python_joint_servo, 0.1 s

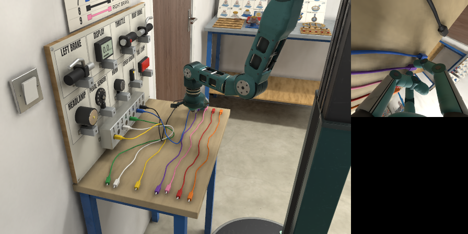R joints 29 8 84 0 -92 61, 381 -263 832, 0 -64 -76, 0 -76 64, 29, tips 0 29 107, 17 10 153, -17 10 152. Torso joints 778. Base. Camera 116 970 1511, 25 -83 -50, -96 -29 0
arm.servo_j([0.510, 0.142, 1.465, -0.002, -1.605, 1.067])
arm.gripper.move(0.029)
arm.move_thumb(0.000, 0.029, 0.107)
arm.move_index(0.017, 0.010, 0.153)
arm.move_middle(-0.017, 0.010, 0.152)
torso.move(0.778)
base.move(0.000, 0.000, 0.000)

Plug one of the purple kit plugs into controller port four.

arm.gripper.move(0.017)
arm.move_index(0.004, 0.003, 0.147)
arm.move_middle(-0.005, 0.003, 0.147)
